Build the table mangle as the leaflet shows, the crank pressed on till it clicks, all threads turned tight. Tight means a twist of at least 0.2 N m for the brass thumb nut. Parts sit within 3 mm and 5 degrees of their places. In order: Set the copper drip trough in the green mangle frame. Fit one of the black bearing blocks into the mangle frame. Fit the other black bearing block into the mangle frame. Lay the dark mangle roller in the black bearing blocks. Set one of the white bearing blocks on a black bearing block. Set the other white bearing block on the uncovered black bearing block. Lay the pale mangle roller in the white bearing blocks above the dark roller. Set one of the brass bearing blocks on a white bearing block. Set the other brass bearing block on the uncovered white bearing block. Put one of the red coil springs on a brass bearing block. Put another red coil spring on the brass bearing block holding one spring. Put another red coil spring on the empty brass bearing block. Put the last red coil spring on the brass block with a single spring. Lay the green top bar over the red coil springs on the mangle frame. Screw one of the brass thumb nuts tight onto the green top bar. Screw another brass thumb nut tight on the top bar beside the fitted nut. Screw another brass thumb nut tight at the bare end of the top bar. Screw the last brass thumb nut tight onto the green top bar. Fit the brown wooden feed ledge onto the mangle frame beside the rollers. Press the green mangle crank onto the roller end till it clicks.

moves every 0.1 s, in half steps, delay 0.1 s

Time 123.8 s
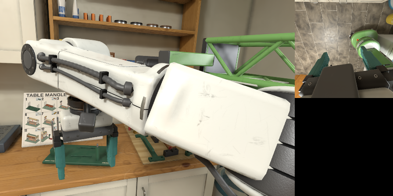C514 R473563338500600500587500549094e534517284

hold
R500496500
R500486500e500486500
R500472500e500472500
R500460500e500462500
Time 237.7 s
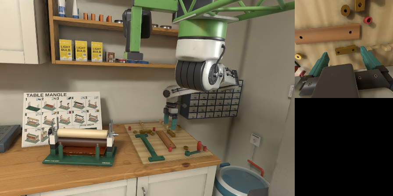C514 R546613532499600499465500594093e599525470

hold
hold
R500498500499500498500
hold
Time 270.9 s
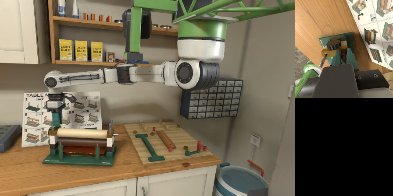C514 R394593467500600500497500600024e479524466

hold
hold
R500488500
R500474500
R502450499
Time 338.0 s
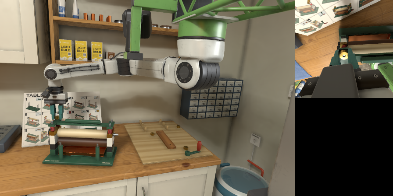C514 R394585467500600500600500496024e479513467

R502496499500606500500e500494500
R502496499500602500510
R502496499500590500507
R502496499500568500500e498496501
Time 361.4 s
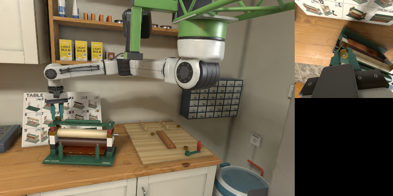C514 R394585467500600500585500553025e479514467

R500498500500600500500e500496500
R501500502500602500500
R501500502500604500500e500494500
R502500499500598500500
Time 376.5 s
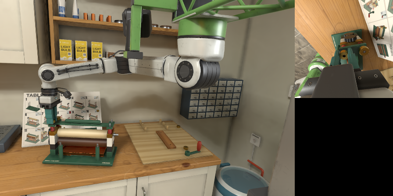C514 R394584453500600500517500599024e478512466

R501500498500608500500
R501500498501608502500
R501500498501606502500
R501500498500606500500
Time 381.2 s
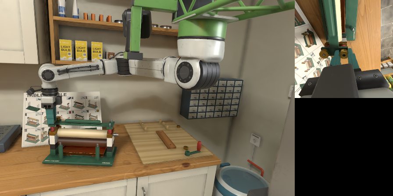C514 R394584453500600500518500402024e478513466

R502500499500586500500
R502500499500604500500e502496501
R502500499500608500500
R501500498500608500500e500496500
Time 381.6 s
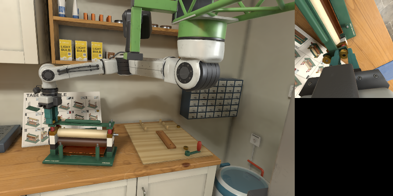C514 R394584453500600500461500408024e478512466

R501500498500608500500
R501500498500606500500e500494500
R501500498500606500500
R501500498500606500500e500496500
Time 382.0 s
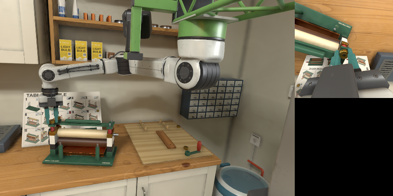C514 R394584453500600500407500462024e478512466

R499500498500608500500
R499500498500608500500e498496499
R499500498500606500500
R499500498500606500500e498494499
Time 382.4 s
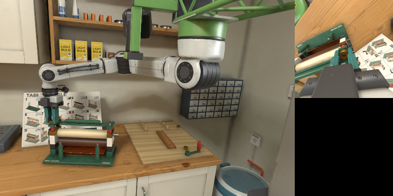C514 R394584453500600500408500539024e478511466

R499500498500606500500
R499500498500606500500e498494499
R498500499500606500500
R498500499500606500500
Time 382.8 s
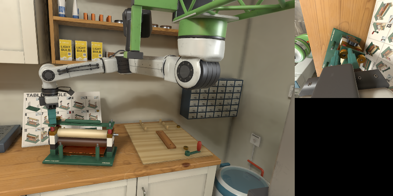C514 R394584453500600500461500592024e478510466

R498500499501606502500
R498500499501606502500
R498500499501606502500
R498500499501606502500
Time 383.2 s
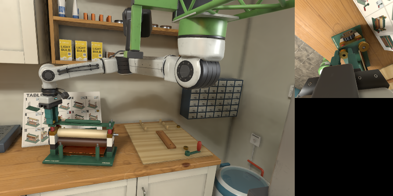C514 R394584453500600500537500593024e478512466

R498500501501606502500
R498498501501606502500
R498498501500606500500
R498498501500606500500
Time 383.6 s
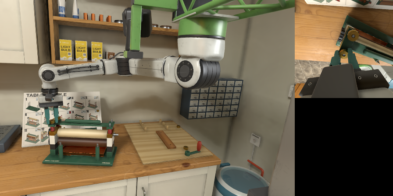C514 R394584453500600500592500540024e478514466

R498498501501606502500
R498498501501606502500
R500498500500604500510
R500498500500590500507
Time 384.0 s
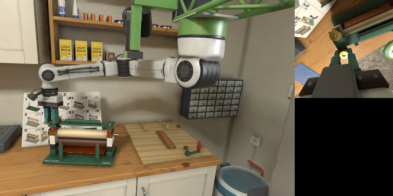C514 R394584453500600500593500464024e479517466

R500498500500566500500
R500498500500514500500
R500498500500460500500
R500500500500418500500
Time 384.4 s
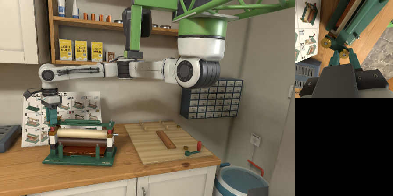C514 R394584453500600499579500439031e479518466

R500500500500396500500
R502500499500388500500
R502500499500386500500
R500500500501386502500
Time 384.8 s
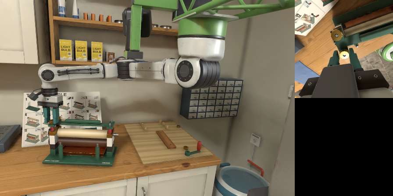C514 R394584453500600500600500509031e479519466

R500498500501386502500
R500498500500386500500
R502500499500386500500
R501500498500386500500
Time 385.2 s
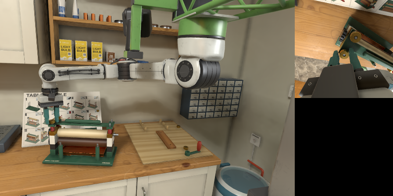C514 R394584453500600500560500580031e479520466

R500500500502386499500
R500500500502386499500
R500500500500386500500
R500498500500386500500e489420499
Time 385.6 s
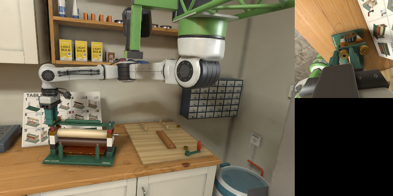C514 R394585453500600500480500598031e479521466

R500498500500386500500
R501494504500388500500e496468499
R502502499500386500500
R500498500500386500500e500500500
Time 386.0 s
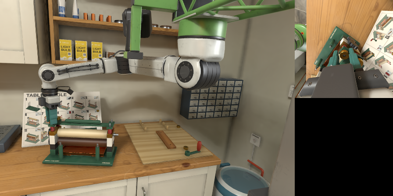C514 R394585453500600500420500560031e478511466

R499498498500386500500
R500498500500386500500e500500500
R500500500500386500500
R500500500500386500500e498502499
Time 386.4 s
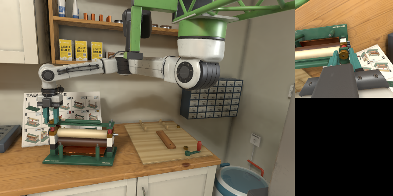C514 R394584453500600500404500471031e478512466

R500500500500386500500
R502498499501386502500e501500504
R502498499500386500486
R500498500500386500500e498502499
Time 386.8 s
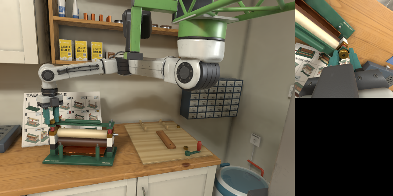C514 R394585453500600500458500409031e478513466

R498498501500394500500
R500502500500432500500
hold
hold
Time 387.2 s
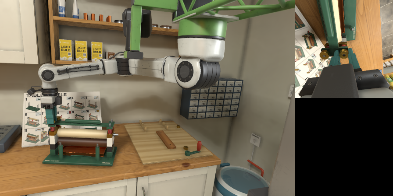C514 R394584453500600500518500402025e478513466

hold
hold
R500498500500500500504
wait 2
R500498500501542502500e501494502
R500498500501586502500
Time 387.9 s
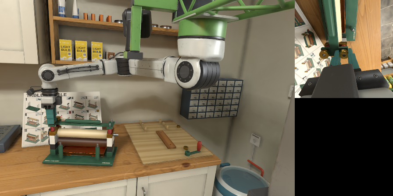C514 R394584453500600500507500400024e478513466

R500498500500604500500e498496499
R499498498500606500500
R499498498500606500500e500492500
R499498498500606500500
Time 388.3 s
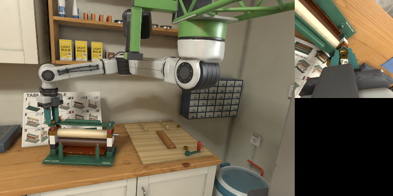C514 R394584453500600500435500424024e478512466

R499498498500606500500
R499498498500606500500e500494500
R499498498500606500500
R499498498500606500500
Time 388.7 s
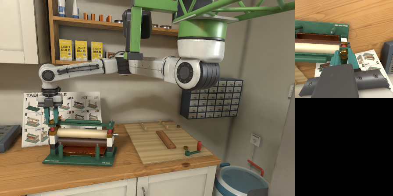C514 R394585453500600500400500491024e478512466

R499498498500606500500e500496500
R499498498500606500500
R499498498500606500500e498494499
R499498498500606500500
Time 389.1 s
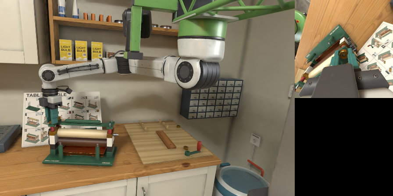C514 R394585453500600500423500564024e478511466

R499498498500606500500e498494499
R499498498500606500500
R498498499500604500500
R498498499500606500500
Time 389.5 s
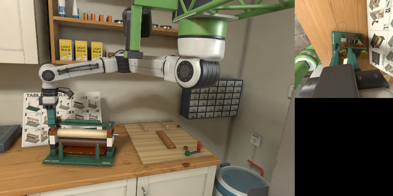C514 R394585453500600500490500599024e478511466

R498498499500606500500
R498498499501606502500
R498498499501606502500
R498498501500606500500
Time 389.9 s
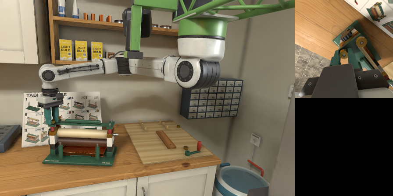C514 R394585453500600500562500578024e478513466

R498498501500606500500
R498498501500606500500
R498498501500606500500
R498496501500606500500
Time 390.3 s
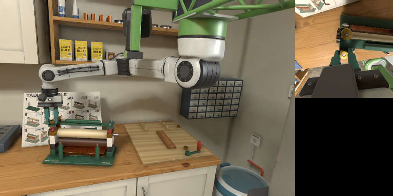C514 R394585453500600500599500512024e478515466

R500496500500606500500
R500496500500604500510
R500496500500590500507
R500496500500566500500
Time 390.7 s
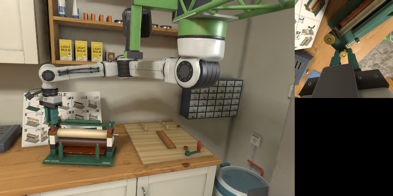C514 R394585453500600500582500443024e479517466

R500496500500514500500
R500496500500460500500
R500500500502418499500
R500502500500396500500
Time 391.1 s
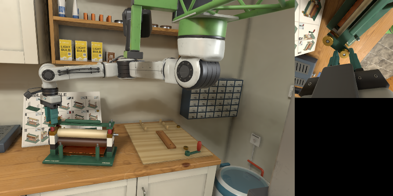C514 R394584453500600500591500459031e479518466

R501500498500388500500
R502500499500386500500
R502500499500386500500
R500498500500386500500
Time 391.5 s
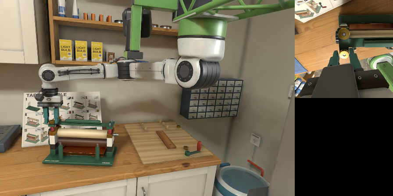C514 R394584453500600500592500539031e479519466

R500498500500386500500
R500500500502386499500
R500500500502386499500
R501500498500386500500
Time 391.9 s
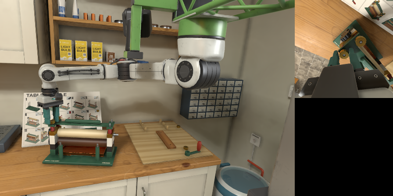C514 R394584453500600500532500595031e479520466

R502500499500386500500
R500500500500386500500e489422497
R500498500500386500500
R501492504500388500500e496468499
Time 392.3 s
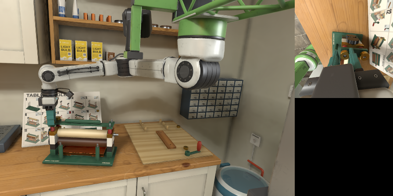C514 R394584453500600500451500587031e478511466

R502502499499386498500e498504501
R498498501500386500500
R499498498500386500500e500502500
R501500502500386500500
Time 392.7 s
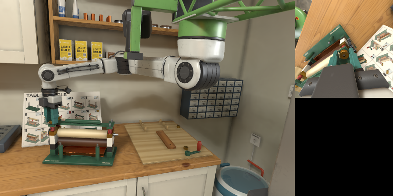C514 R394584453500600500403500522031e478512466

R500498500501386502500e501500502
R500500500500386500500
R500498500500386500500e500498500
R501500498500386500500
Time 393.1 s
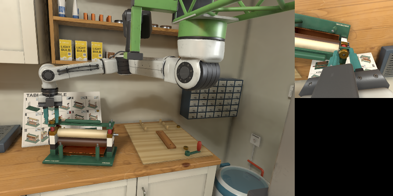C514 R394584453500600500418500442031e478512466

R502498499500386500500
R500500500500386500486e500504500
R500500500500386500500
R500500500500394500500e498498499
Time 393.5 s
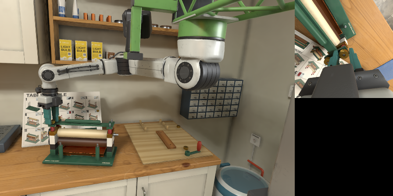C514 R394584453500600500488500401031e478513466

R500500500500432500500
hold
hold
hold
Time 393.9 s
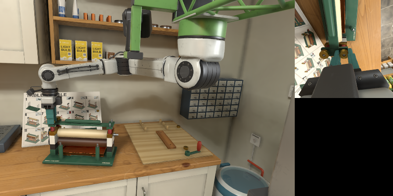C514 R394584453500600500518500402024e478513466

hold
R500498500500500500504
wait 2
R500498500500546500500
R500498500500594500500e500498500
R499498498501612502500
R499498498501612502500e501492502
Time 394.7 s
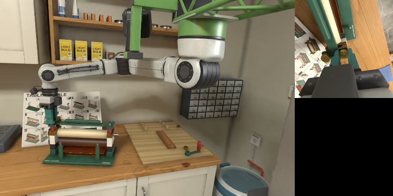C514 R394585453500600500485500401024e478513466

R499498498500614500500
R499498498500614500500
R499498498500614500500e500494500
R499498498500614500500
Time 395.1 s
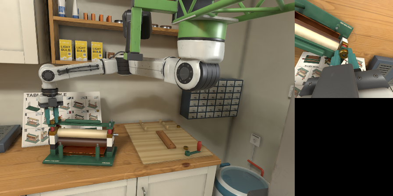C514 R394585453500600500412500453024e478512466

R499498498500614500500
R499498498500614500500e500496500
R499498498500614500500
R499498498500614500500e498494499
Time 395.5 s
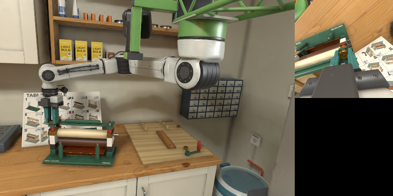C514 R394585453500600500406500535024e478511466

R499498498500614500500
R499498498500614500500e498494499
R499498498500614500500
R499498498500614500500
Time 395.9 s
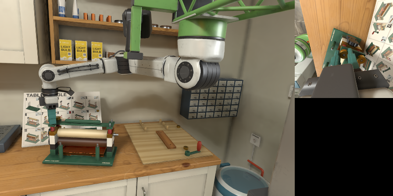C514 R394585453500600500463500593024e478511466

R499498498500614500500
R498498499500614500500
R498498499500614500500
R498496499500614500500
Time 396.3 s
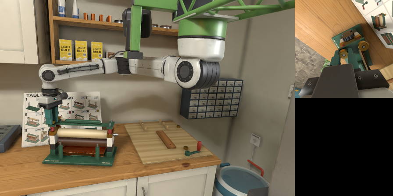C514 R394585453500600500544500590024e478512466

R500496500501614502500
R500496500501614502500
R500496500500614500500
R498496499500614500500
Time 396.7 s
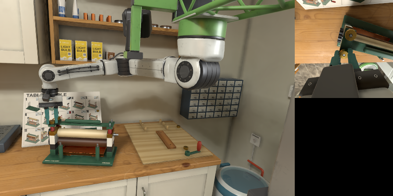C514 R394585453500600500596500528024e478515466

R499496498500614500500
R500496500500612500510
R500496500500596500507
R500496500500568500500
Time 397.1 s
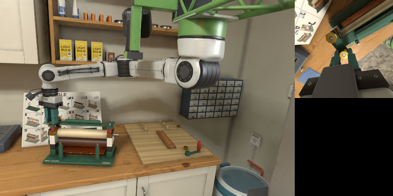C514 R394585453500600500586500449024e479517466

R500496500500514500500
R502500499500460500500
R500502500500418500500
R500500500500396500500
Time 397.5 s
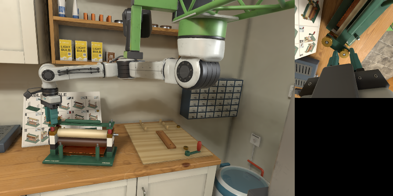C514 R394584453500600500587500451031e479518466

R502500499500388500500
R502500499500386500500
R500500500500386500500
R500498500500386500500
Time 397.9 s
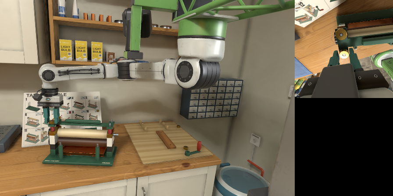C514 R394584453500600500595500530031e479519466

R500498500500386500500
R500500500500386500500
R499500498502386499500
R501500498502386499500
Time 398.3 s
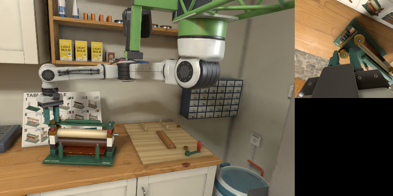C514 R394584453500600500542500591031e479520466

R502500499500386500500
R500500500500386500500e491420499
R500498500500386500500
R501492504500388500500e498470501
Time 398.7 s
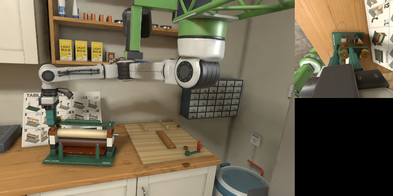C514 R394584453500600501460499592031e478511466

R502502499499386498500e501504502
R500498500500386500500
R499498498500386500500e500502500
R501500502500386500500
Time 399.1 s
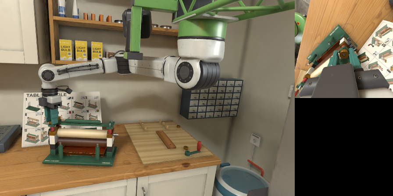C514 R394584453500600500405500532031e478512466

R500498500500386500500e500498500
R500500500500386500500
R500500500500386500500e500504500
R500500500500386500500
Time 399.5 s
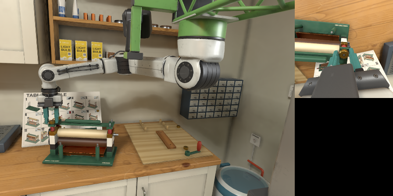C514 R394584453500600500408500461031e478512466

R500498500500386500500e502498501
R502500499500386500486
R501498498500386500500e502498501
R500498500500394500500
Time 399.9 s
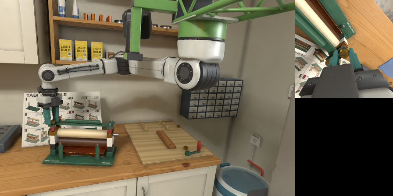C514 R394584453500600500478500403031e478513466

R500500500500432500500
hold
R499500498500496500500
hold
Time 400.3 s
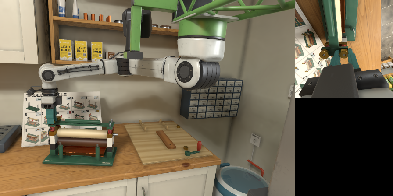C514 R394584453500600500518500402024e478513466

hold
R500500500500500500504
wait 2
R500500500500546500500e498496499
R500500500500590500500
R499500498500608500500e500496500
